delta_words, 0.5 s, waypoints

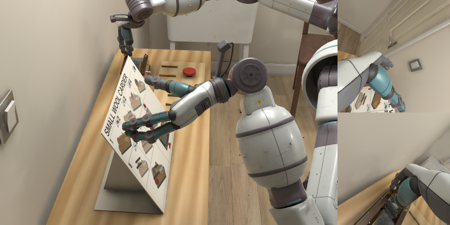R -164 811 1677, -1 100 -2, -33 2 94, 11, tips 17 44 152, 34 78 154, 8 73 152. L -63 569 899, -92 15 37, 30 -36 89, 119, tips 21 14 152, 30 -130 154, 6 -130 154. Base. Camera 923, 0 55 83, 100 0 0

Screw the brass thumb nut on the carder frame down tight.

R left 3 down 2 tipaway 1 cw 12 open 4t502498500i500503500m500501500 L left 1 down 1 tipaway 0 B500500500
